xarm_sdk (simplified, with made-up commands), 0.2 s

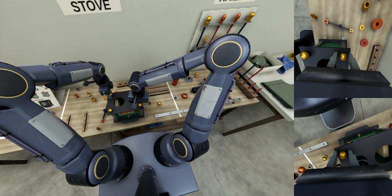R 343 -29 199, 0 0 -100, 27 96 0, 35. L 462 160 198, 0 0 -100, 100 -5 0, 35. Base. Camera 40 -13 758, 52 -11 -85, -20 -98 0
right.set_servo_cartesian([342.5, -28.8, 198.8, -180.0, -0.2, 164.1])
right.set_gripper_position(273)
left.set_servo_cartesian([462.3, 160.4, 198.4, 179.8, 0.1, 87.4])
left.set_gripper_position(272)
base.move(0.0, 0.0, 0.0)

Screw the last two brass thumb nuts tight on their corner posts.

right.set_servo_cartesian([342.6, -29.5, 198.7, -180.0, -0.2, 192.4])
left.set_servo_cartesian([462.4, 160.9, 197.7, 179.9, 0.1, 116.1])
base.move(0.0, -0.1, 0.0)
